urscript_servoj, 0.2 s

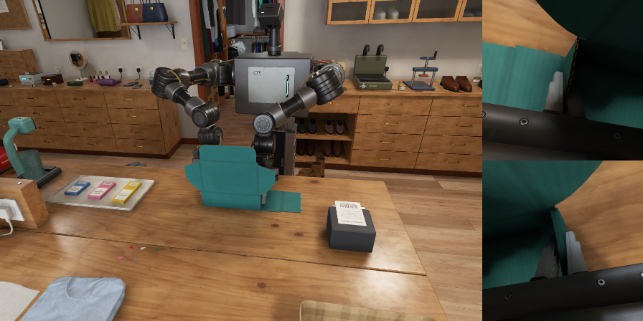R joints 97 20 -116 97 -54 -28 -22, 640 -146 41, 56 5 -83, 9 -100 0, 11. L joints 98 1 -123 88 -59 -21 3, 620 62 18, 50 5 -86, 10 -100 0, 2. Torso joints 745. Base. Camera 1479 244 638, -85 -25 -46, -27 96 -3
servoj([1.6934, 0.3567, -2.0325, 1.6972, -0.9353, -0.4938, -0.3774]) # right
rq_move(229) # right
servoj([1.7162, 0.0198, -2.1406, 1.5353, -1.0360, -0.3601, 0.0469]) # left
rq_move(249) # left
set_torso([0.745])
set_base([0.000, 0.000, 0.0000])

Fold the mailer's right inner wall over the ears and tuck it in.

servoj([1.6783, 0.3508, -2.0357, 1.6600, -0.9146, -0.4790, -0.4044]) # right
rq_move(236) # right
servoj([1.6861, 0.0104, -2.1589, 1.5041, -1.0087, -0.3767, 0.0268]) # left
rq_move(255) # left
set_torso([0.743])
set_base([0.000, 0.000, 0.0004])
